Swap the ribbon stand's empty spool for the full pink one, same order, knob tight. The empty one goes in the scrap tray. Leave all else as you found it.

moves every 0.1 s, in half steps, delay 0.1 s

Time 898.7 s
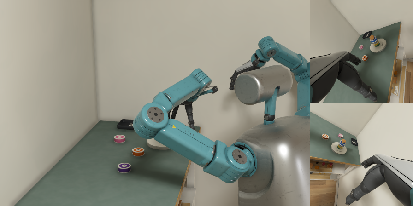C517 R592628699500600500432500573096t515488623i521606624m504606625e665614712 L522647644500600500568500426096t515512623i521394624m504394625e494618571

hold
B500500502
B501500509
B503499518
B504499527
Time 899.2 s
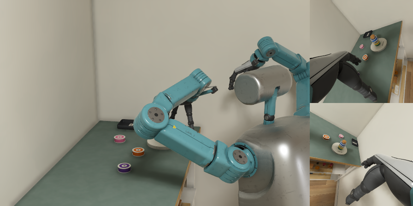C517 R588628698500600500430500572096t515488623i521606624m504606625e661614713 L521647642500600500570500428096t515512623i521394624m504394625e494618568

B505499535
B506499543
B508498551
B509498558
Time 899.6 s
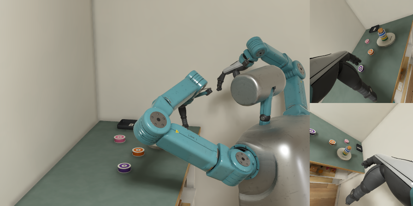C517 R573628695500600500422500562096t515488623i521606624m504606625e643614719 L513647630500600500578500438096t515512623i521394624m504394625e496618554

B510498563
B510499568
B510498573
B511498577
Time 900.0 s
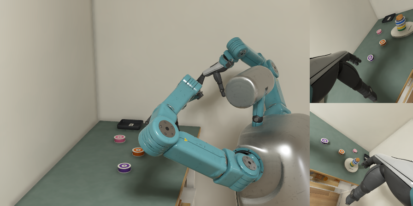C517 R549628685500600500411500545096t515488623i521606624m504606625e613614723 L504647610500600500589500455096t515512623i521394624m504394625e503618531

B512498579
B512498581
B512498582
B512498581
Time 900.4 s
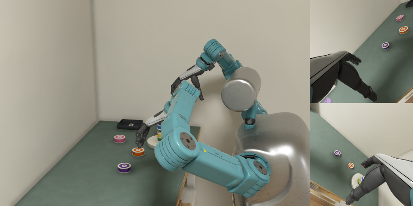C517 R524628668500600500402500522096t515488623i521606624m504606625e577614720 L498647583500600500598500478096t515512623i521394624m504394625e517619507

B512498579
B512498577
B511498574
B510498570
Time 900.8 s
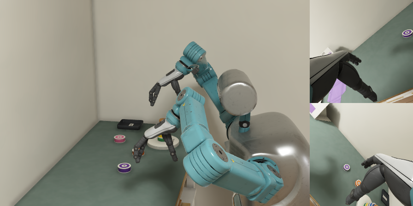C517 R505628646500600500400500498096t515488623i521606624m504606625e544614709 L500647558500600500600500502096t515512623i521394624m504394625e536618488

B509499564
B509499558
B508498552
B506498545
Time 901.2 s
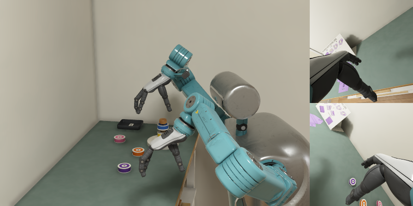C517 R494628626500600500402500480096t515488623i521606624m504606625e521614695 L505647538500600500598500520096t515512623i521394624m504394625e553618476

B505499537
B504499528
B503499519
B502500511
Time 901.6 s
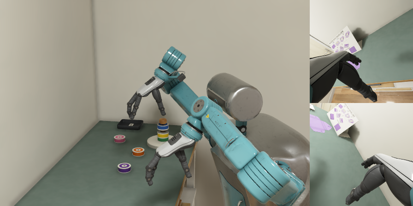C517 R490628615500600500404500471096t515488623i521606624m504606625e510614687 L508647529500600500596500528096t515512623i521394624m504394625e562618472

hold
hold
hold
hold
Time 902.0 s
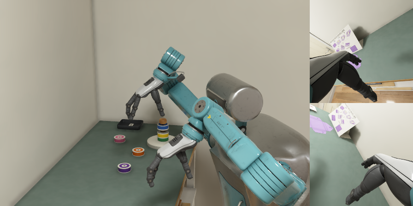C517 R490628615500600500404500471096t515488623i521606624m504606625e509614686 L509647528500600500596500529096t515512623i521394624m504394625e563618471

hold
R494504516500494500500t500502501i500498501m500498500
R488508538500488500500t500507501i500493501m500492500
R480514565500482500500t500511501i500489501m500488500
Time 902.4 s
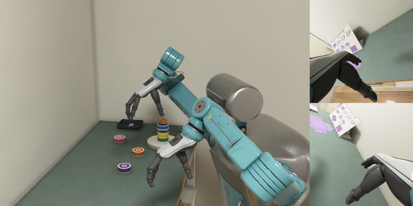C517 R489629618500600500406500467096t515490624i521603625m504604625e510617689 L509647528500600500596500529096t515512623i521394624m504394625e563618471

R476518588500476500500t500512501i500487500m500488500
R474524609500474500500t500512500i500489500m500488500
R476530622500476500500i500494500m500493500
R483532628500484500500t500513501i500493501m500495500
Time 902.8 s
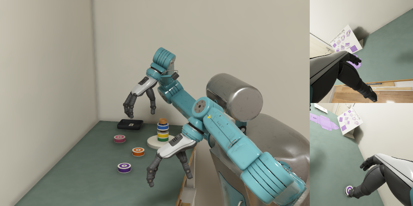C517 R483634639500600500413500451069t515505624i521589625m504589625e516633705 L509647528500600500596500529096t515512623i521394624m504394625e563618471

R491534629t500502500i500498500
R501536626503504500500t500505500i500497500m500498500
R510538625502518499500t501521497i500487499m500492499
R519540624502538499500t500499500i500499500m500498500
